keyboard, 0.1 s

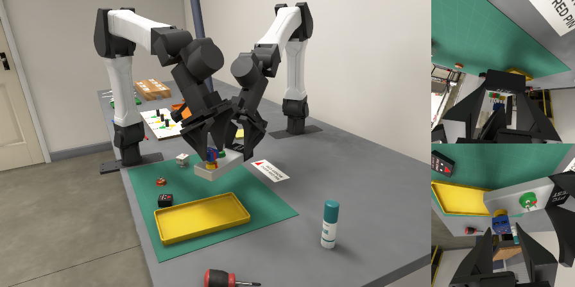R -28 288 628, 39 87 -31, 69 -5 73, 50. L 38 332 717, -45 75 -49, 74 -1 -68, 59. Camera 421, -2 39 92, 100 6 0

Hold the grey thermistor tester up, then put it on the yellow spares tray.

R> r7 s1 l1 L> x10
